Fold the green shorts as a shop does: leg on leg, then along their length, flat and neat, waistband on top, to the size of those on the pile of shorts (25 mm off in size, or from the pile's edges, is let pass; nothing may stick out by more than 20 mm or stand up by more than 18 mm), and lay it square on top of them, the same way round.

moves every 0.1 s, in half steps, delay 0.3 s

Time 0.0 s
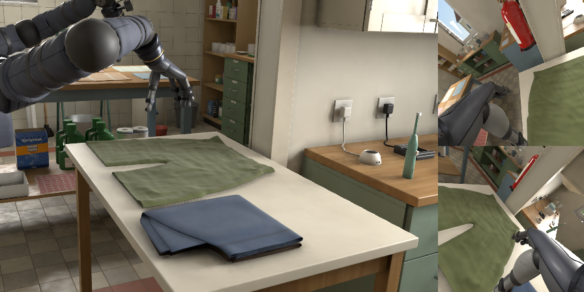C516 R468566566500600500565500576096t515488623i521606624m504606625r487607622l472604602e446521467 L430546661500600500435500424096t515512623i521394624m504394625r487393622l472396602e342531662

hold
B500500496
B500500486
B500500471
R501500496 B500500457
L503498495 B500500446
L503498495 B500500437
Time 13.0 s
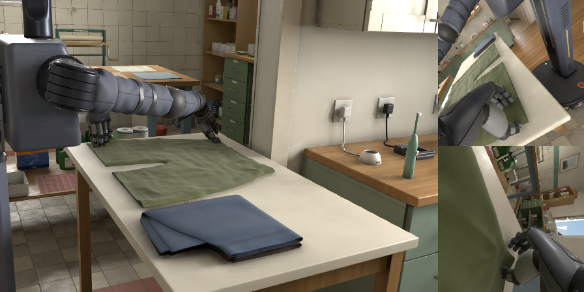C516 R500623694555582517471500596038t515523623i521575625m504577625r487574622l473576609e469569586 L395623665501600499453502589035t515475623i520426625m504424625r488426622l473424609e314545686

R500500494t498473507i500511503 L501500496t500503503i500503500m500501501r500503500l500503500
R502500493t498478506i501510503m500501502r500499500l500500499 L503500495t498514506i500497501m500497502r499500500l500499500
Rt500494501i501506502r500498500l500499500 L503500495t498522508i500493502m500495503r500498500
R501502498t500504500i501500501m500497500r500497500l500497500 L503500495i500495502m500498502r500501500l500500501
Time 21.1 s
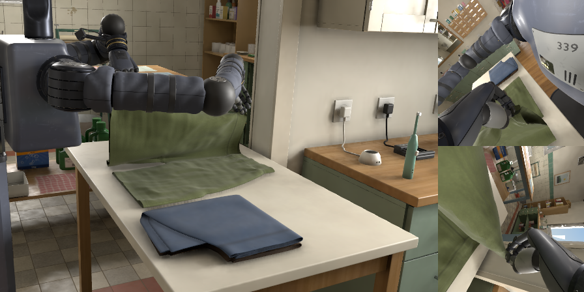C516 R525586646552582525458499591000t518548621i523561627m504550623r487550622l472551609e501554536 L431569597499600501453498588000t515450620i517440624m504444623r487445622l472443609e396545692

R518518466507498504500 L523530455507500502500
R519520468507498504500e499516465 L522530457509500504500
R517518469509498504500e499514463 L520532459509500504500
R515520469510498506500 L519532462507500504500m501507497
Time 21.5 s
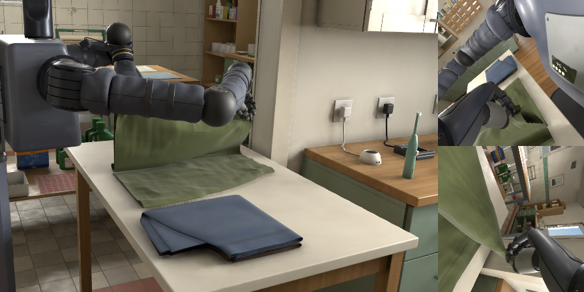C516 R529590638550582529457494590000t517548621i522561627m504550623r487550622l472551609e502558527 L436576587497600505454494588000t515450620i517440625m504444623r487445622l472443609e410545683

R513520472510498506500 L519530462507500504500
R514520476509498504500 L519530464509500504500e538492455
R514522476507498504500 L517530464509500504500
R514520476507498504500 L518530466509500504500
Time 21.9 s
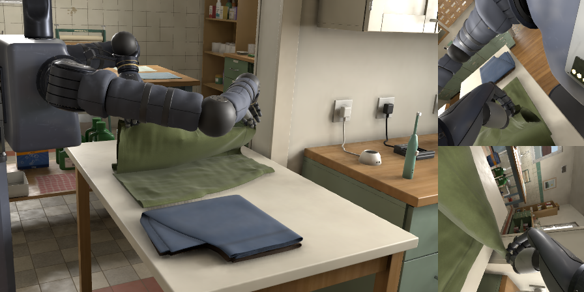C516 R532594631546581536456486589000t517548621i522561627m504550623r487550622l472551609e502562519 L441583578493599512454486588000t515450620i517440625m504444623r487445622l472443609e420544674

R512520476509498504500 L517530469507500504500
R511522479509498504500 L515530469507500502500
R511522480507498504500 L515530469507500502500e524496457
R511520480507498504500 L513528472507500504500e520486459
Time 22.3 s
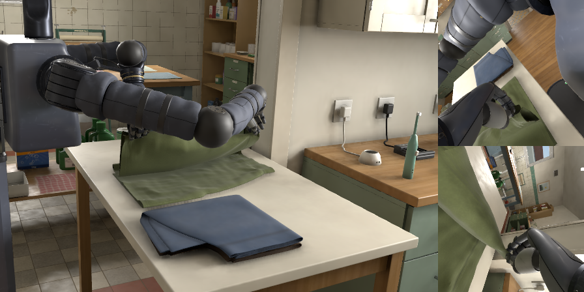C516 R535598626543580542455479587000t517548621i522561627m504550623r487550622l472551609e500567513 L445590571489598519455478586000t515450619i517440625m504444623r487445622l472443609e428543664

R509520481507498504500 L514528474507500504500
R508520481507498502500 L512530476507500502500
R508520483507498502500 L512528476505500503500
R509520485507498502500 L511528479505500503500
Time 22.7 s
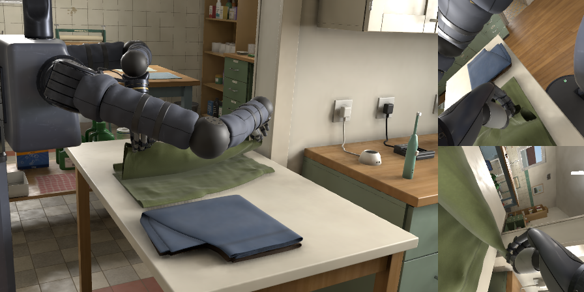C516 R537603622540579547454472585000t517548621i522561627m504550623r487550622l472551609e498572509 L448596565486596525455472585000t515450619i517440625m504444623r487445622l472443609e433543655

R509518485 L509526479504500501500
R509518485502498501500 L509526481504500501500
R507518486504498501500 L509526481
R504514491 L507520486502500501500e508526481
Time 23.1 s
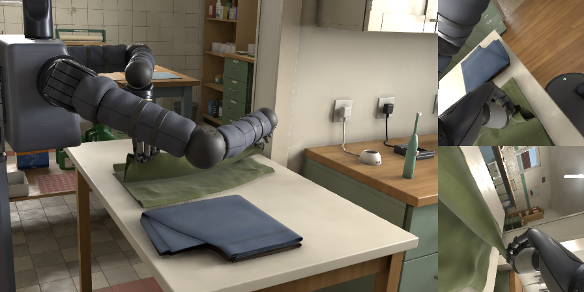C516 R539607619538577551454468583000t517548621i522561627m504550623r487550622l472551609e496577506 L450602560484595528456468584000t515450619i517440625m504444623r487445622l472443609e437545647

L502508493e503518489
hold
hold
hold
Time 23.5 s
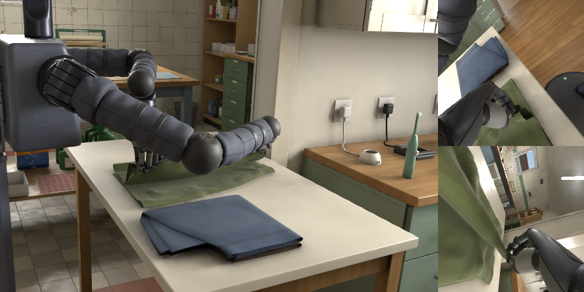C516 R541610616537576554453465581000t517548621i522561627m504550623r487550622l472551609e495580505 L452607556483594531456465583000t515450619i517440625m504444623r487445622l472443609e439548642

L500500500
hold
hold
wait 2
R501504498e499500498 L501506498e501512496
